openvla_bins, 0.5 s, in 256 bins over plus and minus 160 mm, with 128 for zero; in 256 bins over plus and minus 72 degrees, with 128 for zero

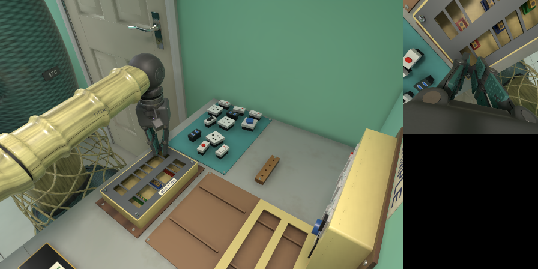R -123 33 722, 4 79 62, -100 4 1, 15. Camera 1321, -4 -77 -64

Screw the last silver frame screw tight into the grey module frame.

135 124 128 126 83 91 35
